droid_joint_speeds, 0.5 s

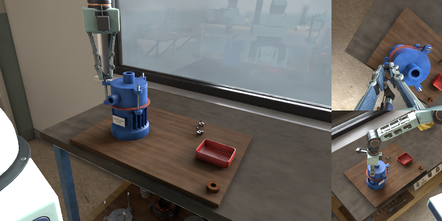R joints -3 50 60 95 -48 64 -169, 415 358 218, 0 0 -100, 92 -40 0, 16. Torso joints 439. Base. Camera 58 -273 423, 64 64 -42, 72 -69 4

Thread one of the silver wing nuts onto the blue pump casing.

[-0.06, -0.03, -0.10, 0.00, 0.07, -0.06, 0.39, 0.94, 0.000, 0.000, 0.000, 0.000]
